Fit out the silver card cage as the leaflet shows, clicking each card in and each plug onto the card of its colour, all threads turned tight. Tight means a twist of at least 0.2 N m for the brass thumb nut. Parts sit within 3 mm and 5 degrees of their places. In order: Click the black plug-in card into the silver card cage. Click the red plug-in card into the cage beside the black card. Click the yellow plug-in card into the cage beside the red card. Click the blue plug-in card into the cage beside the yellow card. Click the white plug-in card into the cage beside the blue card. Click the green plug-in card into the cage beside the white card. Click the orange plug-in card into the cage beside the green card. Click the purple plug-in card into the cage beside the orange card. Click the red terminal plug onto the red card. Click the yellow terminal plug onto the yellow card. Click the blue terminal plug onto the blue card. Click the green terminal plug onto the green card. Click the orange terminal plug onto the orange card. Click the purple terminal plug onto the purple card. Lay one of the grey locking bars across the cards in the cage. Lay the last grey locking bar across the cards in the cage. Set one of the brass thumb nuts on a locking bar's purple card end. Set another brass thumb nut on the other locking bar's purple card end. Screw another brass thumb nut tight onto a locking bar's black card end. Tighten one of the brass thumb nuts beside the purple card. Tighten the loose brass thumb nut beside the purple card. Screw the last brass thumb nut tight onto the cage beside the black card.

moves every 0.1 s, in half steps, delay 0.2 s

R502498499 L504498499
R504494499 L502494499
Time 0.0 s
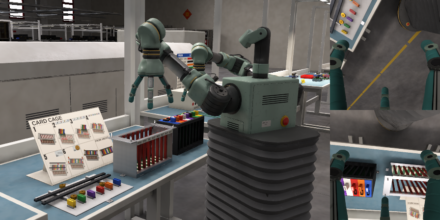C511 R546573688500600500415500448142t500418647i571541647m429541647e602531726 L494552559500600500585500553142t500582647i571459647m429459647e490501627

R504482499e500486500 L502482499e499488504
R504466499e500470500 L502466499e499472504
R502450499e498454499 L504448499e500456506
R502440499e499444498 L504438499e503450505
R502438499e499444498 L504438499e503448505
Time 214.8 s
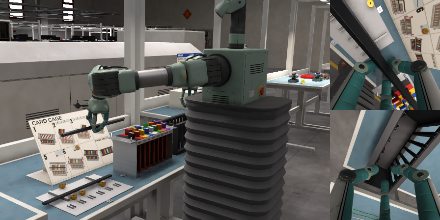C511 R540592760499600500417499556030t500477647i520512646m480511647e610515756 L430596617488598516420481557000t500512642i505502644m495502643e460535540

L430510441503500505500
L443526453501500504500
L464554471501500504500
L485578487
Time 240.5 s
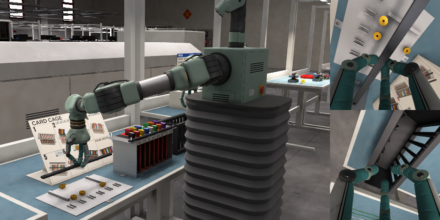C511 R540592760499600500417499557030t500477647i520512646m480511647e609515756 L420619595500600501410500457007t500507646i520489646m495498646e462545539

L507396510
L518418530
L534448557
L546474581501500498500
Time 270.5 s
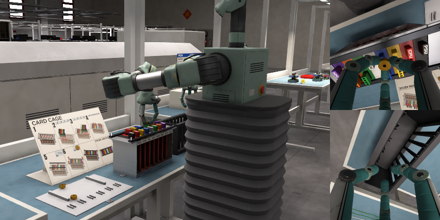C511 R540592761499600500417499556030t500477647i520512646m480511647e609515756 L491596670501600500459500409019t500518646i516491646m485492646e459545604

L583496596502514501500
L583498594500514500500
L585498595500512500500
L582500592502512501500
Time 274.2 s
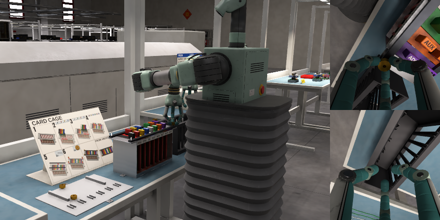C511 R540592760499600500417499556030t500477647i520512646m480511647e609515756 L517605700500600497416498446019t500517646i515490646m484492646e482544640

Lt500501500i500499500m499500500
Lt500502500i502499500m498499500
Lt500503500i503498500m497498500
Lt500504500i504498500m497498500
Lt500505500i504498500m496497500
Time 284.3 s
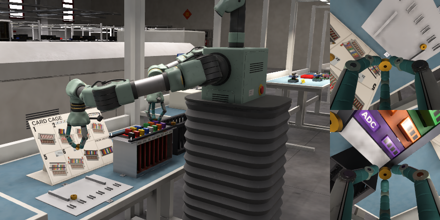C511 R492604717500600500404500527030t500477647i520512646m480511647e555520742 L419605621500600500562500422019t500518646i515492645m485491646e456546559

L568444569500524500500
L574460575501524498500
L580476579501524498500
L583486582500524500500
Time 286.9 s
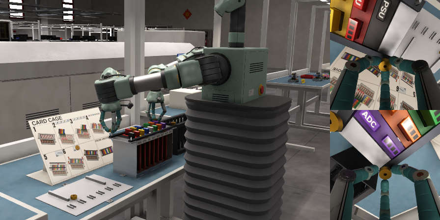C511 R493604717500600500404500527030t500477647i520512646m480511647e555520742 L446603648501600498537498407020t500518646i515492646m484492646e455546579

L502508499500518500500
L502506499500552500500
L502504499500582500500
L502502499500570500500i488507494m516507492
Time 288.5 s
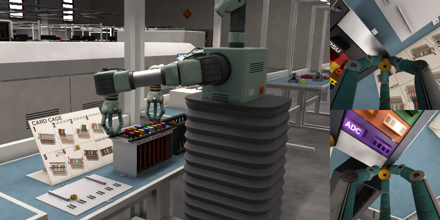C511 R492604717500600500433500575021t500481647i516509647m485510647e555523742 L446605648499600498413498450019t500518645i516493646m486490646e453537579

R502496499500638500500t500515493m518486488 L504498499500630500500
R502496499500638500500m517486489 L502498499498632499500
R502496499499636502500 L502498501498632499500
R502496499499636502500 L504498501500632500500
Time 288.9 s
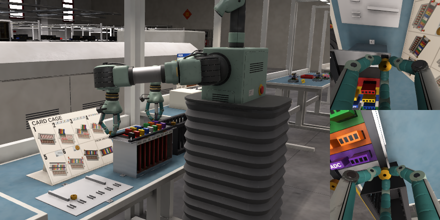C511 R492604717500600500514500599018t500482646i515509646m486510646e556526743 L446605648498600499405498531019t500518645i515492646m485491646e453532579

R502496499500636500500 L504498499500630500500
R502496499500638500500 L502498499500630500500
R500496500500638500500 L502498499498630499500
R502496501500636500500e499538496 L502498499499632498500
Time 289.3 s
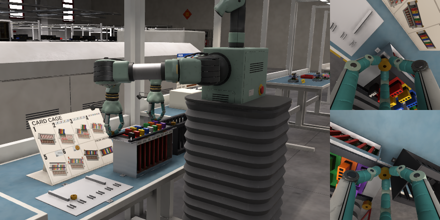C511 R493604717500600500585500553018t500482646i515509646m486510646e557531743 L446605648498600500459499591019t500517645i515492646m485491646e453528579

R502496501500636500500i484490490m517485488 L502498499501632498500
R502496501500636500500 L502498499501632498500
R502496501500638500500 L502498499500630500500
R502496501500638500500 L502498499500630500500
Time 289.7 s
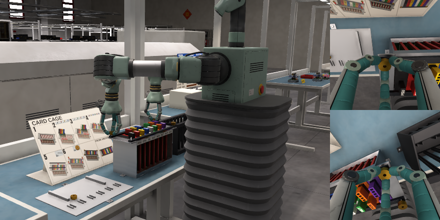C511 R493604717500600500595500469018t500482646i514509645m486510646e558537743 L446605648500600501541499591019t500517645i515492646m485491646e453524580

R502496501500638500500 L502498499500630500500
R502496501500636500500m516484488 L502498501500632500500
R502496501500636500500 L502498501500632500500
R502496501500636500500 L502498501498632499500
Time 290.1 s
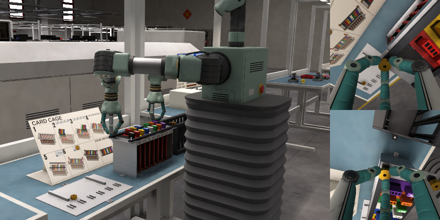C511 R493604717500600500547500412018t500482646i514509646m486510646e559543742 L446605648501600501591499541019t500517645i515492646m485491646e453521581

R502496501500636500500 L502498501498630499500
R502496501500636500500 L502498501500630500500
R502496501500636500500 L502498501500624500500
R502496501500638500500e494542484 L502498501500586500500
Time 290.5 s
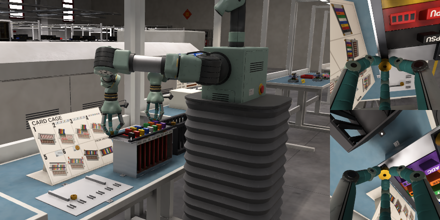C511 R492604717499600500463500407018t500482646i514509645m486510646e559549741 L446605648502600499592498460019t500517645i515492646m485491646e453518583

R502496501500638500500
R504496501500636500500 L502498501500510500500
R504496501500628500500
R504496501500588500500 Li482507491
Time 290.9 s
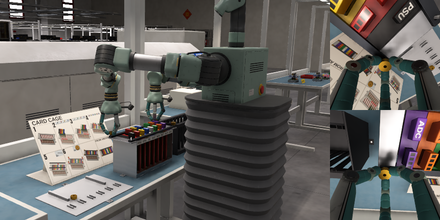C511 R492604717500600500402500480018t500482646i514509646m486509646e559557738 L446605648501600499563498422019t500518645i515492646m485491646e453517584

R504496501500542500500
hold
hold
hold
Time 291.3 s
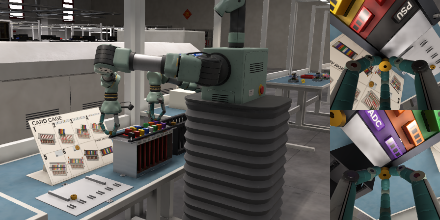C511 R492604717500600500402500519018t500482646i515509646m486509646e559559737 L446605648502600499562498422019t500518645i515492646m485491646e453517584

R504496499499496502500t500508497i492494496m508492495 L502494501499496502500t500493497i491504496m510505496
R504494499499486502500t500500501i499500500m501500500 L502488501501486504500t500499500i499500500m501500500
R504488501500448500500t500499500i501501500m499501500e497468512 L502482501501446504500t500501500i501499500m499499500
R504482501500406500500t500497500i502501500m498501500e495450517 L502476501501404502500t500502500i502498500m498499500
R502484499500378500500t500497499i503500499m498501499e496434522 L502480499502376501500t500502499
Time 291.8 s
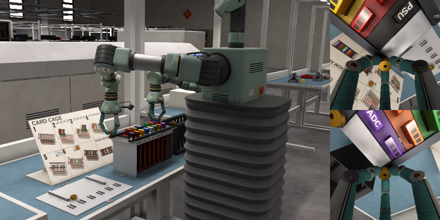C511 R492604717499600500401499514021t500481647i515510646m485510647e559558738 L446604648500600499567499425021t500519646i516492647m484491647e453516584

R503490497500370500500 L505490497500368500500
R502496499500370500500m497501500 L503498497500366500500t500501500i502498500m498499500
R502498499500370500500t500499500i501501500 L502498499500366500500t500501501i502498500
R502498501500368500500i501501501m498500500 L502498499502366501500t500501501m498499500
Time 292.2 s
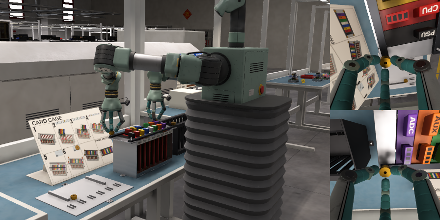C511 R493602717500600500418500442026t500478646i518511646m483511646e559547741 L446602648500600499600500492025t500521645i518490647m482490647e453518582

R502498499500368500500m498500500 L502498499499366502500t500501501
R502496499502370501500i501500501 L502498499499366502500i501500500
R502496499502370501500 L502498499499364502500
R502496499500370500500 L502498499502364501500
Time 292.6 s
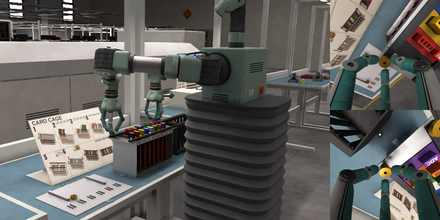C511 R492602717500600500499500400029t500477646i519512646m480511646e559541743 L446602648500600499563501577029t500523647i519489647m480489647e453521581

R502498499500370500500 L502496499502366501500
R502498499500370500500 L502498499502366501500
R502498499500368500500 L502498499499366502500
R502496499500368500500 L502498499499366502500
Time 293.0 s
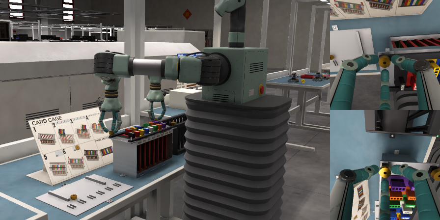C511 R492602717500600500566500424030t500477646i520512647m480511646e558535743 L446602648500600499493501600030t500523647i520489647m480489647e453525580

R502498499500370500500 L502496499500366500500
R502496499500370500500 L502496499502366501500
R504498499500370500500 L502498499500366500500
R502496499502368501500 L504498499499366502500
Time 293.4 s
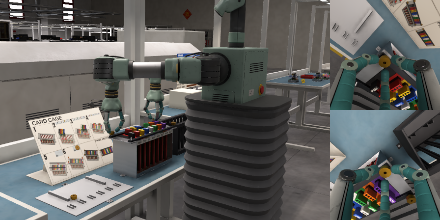C511 R492602717500600500600500509030t500477646i520511647m480511646e557529743 L446602648500600499414500551030t500523647i520489647m480489647e453529579

R502498501502368501500 L502498499499366502500
R502498499500368500500 L502498501501366502500
R502498499500370500500 L502498499502366501500
R502496499500370500500 L502498499500366500500
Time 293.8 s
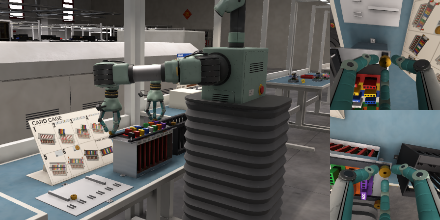C511 R492602717500600501568500573030t500477646i520511647m480511646e556524743 L446602648500600499402499479030t500523647i520489647m480489647e453534578

R502496499500370500500e495492496 L502498499500366500500
R502496499500370500500 L502500499499366502500e507542506
R502498501500370500500 L502504499499366502500
R504504501500368500500 L504510499500366500500
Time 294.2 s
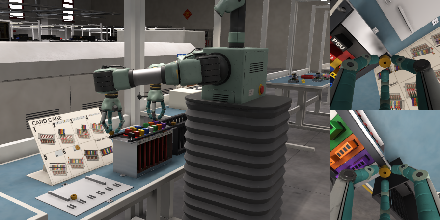C511 R492602717500600500492500600030t500477646i520511647m480511646e555522742 L446602648500600499452499412030t500523647i520489647m480489647e454539578

R502504501500368500500 L502508501502374501500
R502506499500368500500 L502504499502412501500
R502508499500378500500
R502504499500416500500
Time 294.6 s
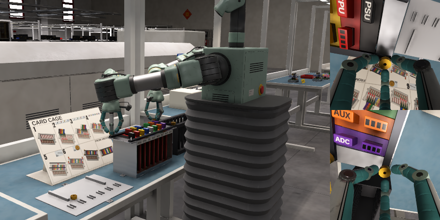C511 R492603717500600500420500560030t500477646i520511647m480511646e555519741 L446604648500600499532499405030t500523647i520489647m480489647e455547578

R502500499500460500500
hold
hold
hold
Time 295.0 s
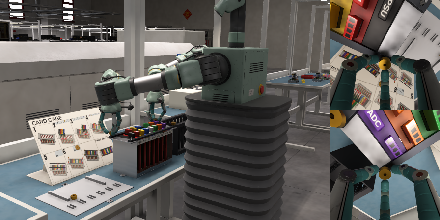C511 R492604717500600500401500517030t500477646i520511647m480511646e554518741 L446604648500600500541500409030t500523647i520489647m480489647e455547578

R503496497500504500500t500505500i496497500m504498500 L502498501500502500500t500495500i496502500m504502500
R503496497500506500500 L502498501500506500500
R503496497500512500500i496497500 L504498501500512500500t500494500i496502500m504502500
R502496499500524500500t500500501i495498500m504498500 L504496501500524500500t500499500i495502500m505503500
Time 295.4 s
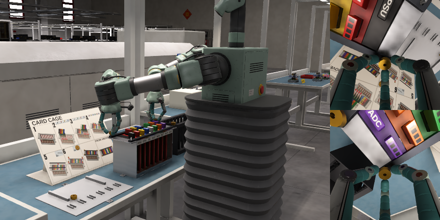C511 R492604717500600500402500519024t500481647i517510647m482510646e554518741 L446604648500600500540499408024t500520647i518490647m482490647e455547578

R502496499500562500500t500503498i496498498m504498498 L502498501500560500500t500498499i499500499m501501499
R502498499500600500500t500509496i489494494m511493494 L502498501500600500500t500493497i493505497m509504496
R502498499500626500500t500515493i483491490m517488490 L502498499500624500500t500486494i487509492m516507491
R502498499500634500500t500516492i482490489m518487489 L502496499500632500500t500487494i488510493m514507493
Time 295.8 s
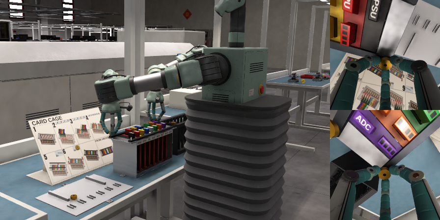C511 R492604717500600500420500559020t500482646i515508646m484511646e554519741 L446604648500600499496499400021t500519647i515490646m484491646e455545578

R504496499500638500500t500515493 L502496499500634500500
R505496497500638500500i484490490m516487490 L502496499500634500500m512507494
R505496497500638500500 L502496499500634500500t500487494i487511492m514508493
R503496497500636500500 L502496501500632500500t500486493i486512491m515510491
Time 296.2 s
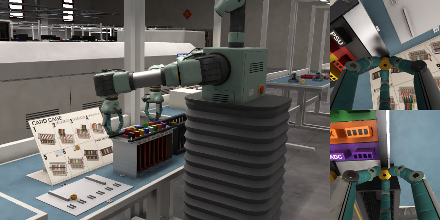C511 R492604717500600500483500599019t500482646i514509646m485510646e555523742 L446604648500600499429500429019t500518647i515490646m485491646e454539578

R503496497500636500500 L502496501500632500500t500484492i484514489m517511490
R503496497500636500500 L502496501500634500500
R503496497500636500500 L502496499500634500500t500486493i486513490m515510491
R503496497500636500500 L502496501500634500500t500484492i484514489m516511490
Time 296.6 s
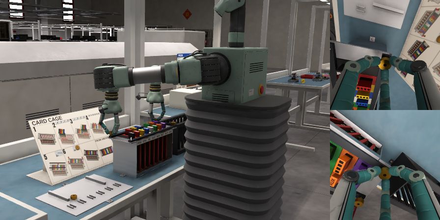C511 R492604717500600500564500577019t500483646i514509646m485510646e556527743 L446604648500600499400500506019t500517647i515490646m486491646e453534578

R503496497500636500500 L502496501500634500500
R503496497500638500500m515486490 L502496501501634498500t500487493i487513491m513509492
R501496496500638500500 L502494501501634498500t500485493i485514490m515511491
R501496496500636500500 L502496501500632500500i484515489m516511490
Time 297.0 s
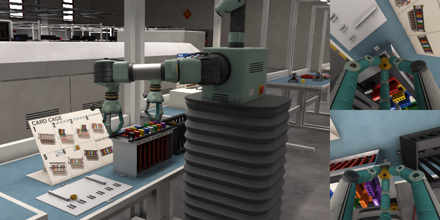C511 R493604717500600500600500500019t500482646i515508646m485510646e557531743 L446604648500600499439501579019t500517646i515490646m486491646e453529579

R501496496500636500500 L502496501500632500500
R501496496500636500500 L502496501500634500500
R501496498500636500500e500540494 L501496502500634500500
R501496498500636500500 L501496502500634500500
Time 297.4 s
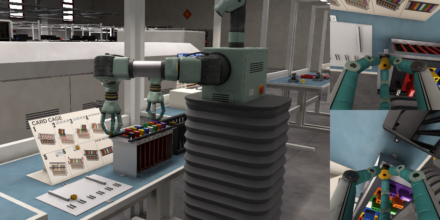C511 R493604717500600500564500423019t500482646i515508646m485510646e558536743 L446604648500600499519501598019t500517646i515490646m486491646e453525580

R501496498500636500500 L501494502500634500500
R501496498500636500500 L503496503501634498500
R501496498500636500500 L503496503501634498500
R502496499500638500500m515486490 L504496501500634500500
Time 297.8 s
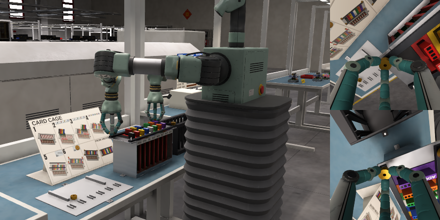C511 R493604717500600500483500401019t500482646i514508646m485509646e558543742 L445604648500600499587501550019t500518647i514491646m485491646e453521582

R502496499500638500500 L504496501500634500500t500484492i486515490m516511490
R502496499500636500500 L504496501500634500500
R502498501500636500500 L504496501500634500500
R502498499502628501500i485489491m515486490 L504496501500626500500
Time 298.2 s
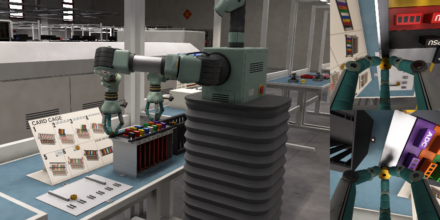C511 R492604717500600500414500450019t500482646i514508646m484509646e559550741 L445604648500600499595500468019t500518647i514491646m485491646e453518583

R504496499502588501500 L504496501500586500500
R504496499500542500500 L504496501500542500500
hold
hold
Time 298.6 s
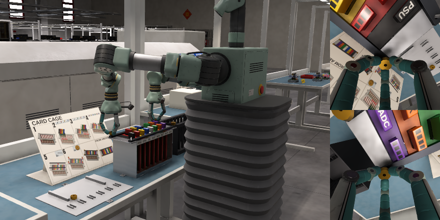C511 R492604717500600500400500508019t500482646i514508646m484509646e559554739 L445604648500600500561500421019t500518647i515491646m485492646e453516584

hold
R504496499500496500500t500508496i493494496m508492495 L504496499500496500500t500491497i493508496m508506496
R504496499500486500500t500499500i499500500m501500500 L504494499500486500500t500500499i499500500m501500500
R504490499500446500500t500498500i501501500m499501500 L504488499500446500500t500502500i501499500m499499500
R504484501500402500500t500497500i503501500m498501500 L504482499500404500500t500502500i502499500m498499500
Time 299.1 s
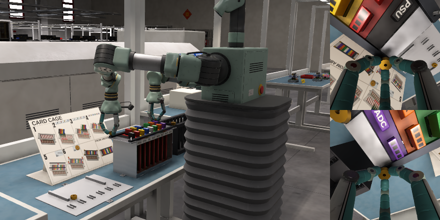C511 R492604717500600500400500505020t500481646i514509646m483509646e559554739 L445604648500600500562500422020t500519647i515491646m485491646e453516583

R504484501500372500500t500497500m498501500 L504484499500376500500t500503499i503498499m497499499
R504490501499364502500t500498500 L504490499499368502500t500502500
R502496499499362502500i503501500m499501500 L502496499499366502500t500502500
R501496498500362500500t500499500 L501498498500364500500i502499500
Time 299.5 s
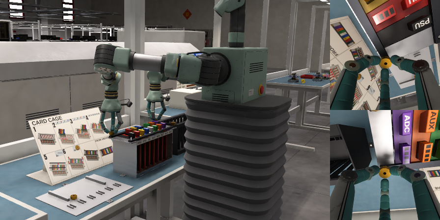C511 R493602717500600500421500439026t500478647i517510646m481510647e559547741 L446602648500600499598500479027t500523647i518490646m482490646e453517583

R501496498500362500500i503501500 L501498498502364501500i502499501m499499501
R502496499500362500500 L501498498500364500500
R502498499500362500500 L502498499500366500500
R502498499500362500500e496474501 L504498499500366500500
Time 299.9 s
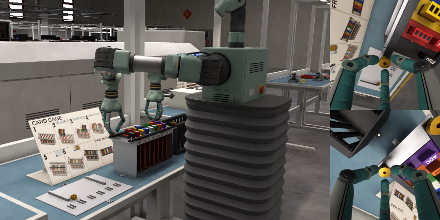C511 R492602717500600500486500401029t500477647i519511646m481511646e558540743 L446602648500600499586500552029t500523647i519489646m481489646e453520581

R502498501500362500500 L504498499499366502500
R502496501500362500500 L502496499499366502500
R502496499500362500500 L502498499499366502500
R502496499500362500500 L502498499502366501500
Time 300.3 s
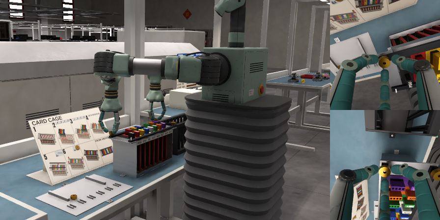C511 R492602717500600500567500426029t500477647i520511646m481511646e557534743 L446602648500600499517501599030t500523647i520488647m480488647e453524580

R502498499500362500500 L502498499502364501500
R502498499499362502500 L502496499500364500500
R502496499498362501500 L502496499500366500500
R502496499498362499500 L502498499499366502500
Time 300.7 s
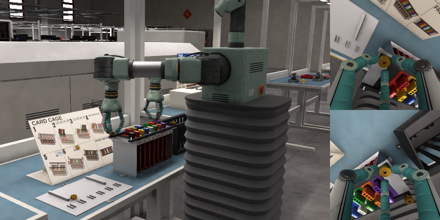C511 R492602717500600500599500516029t500477647i520511646m481511646e557529743 L446602648500600500428500570030t500523647i520488647m480488647e453528579

R502496501500362500500 L502498499499366502500
R502498499500362500500 L502498499500366500500
R502498499500362500500 L502498499500366500500
R502498499500362500500 L502498499500364500500
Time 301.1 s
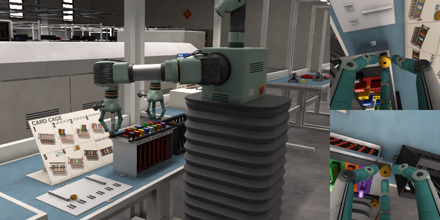C511 R492602717500600500550500586029t500477647i520511646m481511646e556524742 L446602648500600500400500491030t500523647i520488647m480488647e453533578

R502496499499362502500 L502498499500364500500
R502498499499362502500 L502498499500366500500
R502500499500362500500 L502500499499366502500
R504506499500362500500 L502504499499366502500
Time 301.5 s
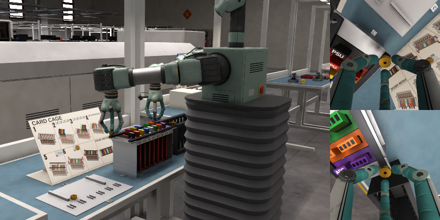C511 R492602717500600500476500597029t500477647i520511646m481511646e555520742 L446602648500600500434500425030t500523647i520488647m480488647e453538578

R502508501500362500500 L504508501499366502500
R502508499500370500500 L502508501500374500500
R502504499500410500500 L502504501500412500500
L502500499
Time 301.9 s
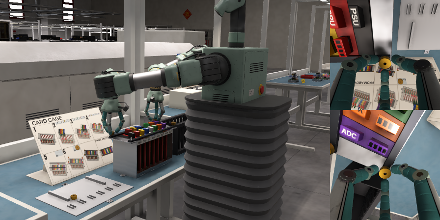C511 R492603717500600500410500543029t500477647i520511646m481511646e554518741 L446604648500600499513499401030t500523647i520488647m480488647e455544578

hold
hold
R502496501500500500500 L502498499
hold
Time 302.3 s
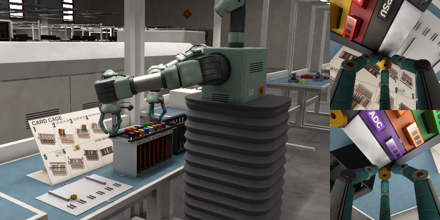C511 R492604717500600500401500516029t500477647i520511646m481511646e553517740 L446604648500600499540499408030t500523647i520488647m480488647e455546578

hold
R502498499500504500500t500504500i497499500m503498500 L502498499502502501500t500495500i497502500m504503500
R502498499500506500500t500505500i496498500m504498500 L502496499502506501500t500494500i496503500
R502498499500512500500t500505500m504498500 L502496499502512501500t500494500i496503500m505503500
